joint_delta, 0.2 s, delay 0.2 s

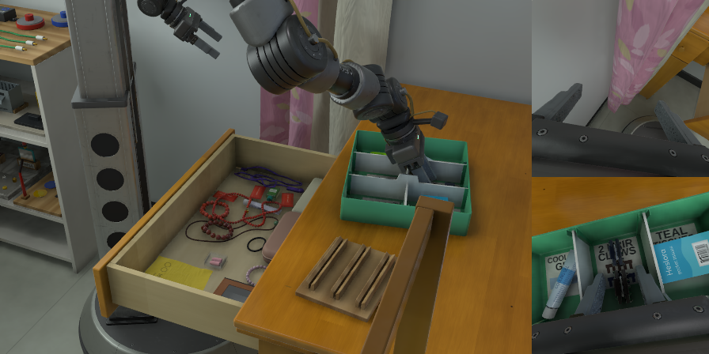R joints 29 28 -67 69 -9 -50 -91, 563 -280 784, 51 -15 -85, -28 -96 0, 46. L joints -58 30 -17 103 23 5 -158, 130 363 839, 77 -4 -64, -6 -100 -2, 110. Torso joints 938. Base. Camera 149 -1378 1526, 6 84 -54, 100 -7 0

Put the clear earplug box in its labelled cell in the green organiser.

R498535545602434432525500 B500500500
